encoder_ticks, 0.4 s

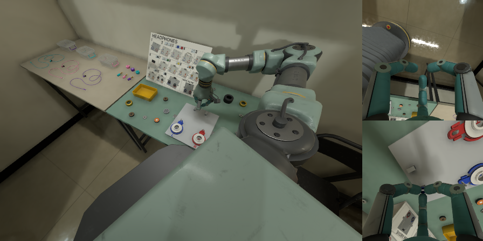R joints 77 83 -90 123 -128 97 137, 339 -421 78, -1 0 -100, 58 82 -1, 9, tips 0 -12 133, 11 6 133, -11 7 132. L joints 71 80 -57 134 -128 129 73, 314 369 199, 0 0 -100, 42 91 0, 22, tips 0 19 133, 17 -10 132, -17 -9 133. Torso joints 361. Base. Head -41 55. Camera 77 -48 584, 43 -37 -82, -66 -75 0
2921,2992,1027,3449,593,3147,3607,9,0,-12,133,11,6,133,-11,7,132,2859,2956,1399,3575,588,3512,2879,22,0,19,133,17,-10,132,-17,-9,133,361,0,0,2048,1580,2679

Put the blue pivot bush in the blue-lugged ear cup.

2939,2825,990,3506,545,3167,3811,0,0,0,124,-4,-2,120,4,-2,121,2850,2957,1409,3577,587,3514,2879,22,0,18,133,17,-10,132,-16,-9,133,361,0,0,2048,1581,2679
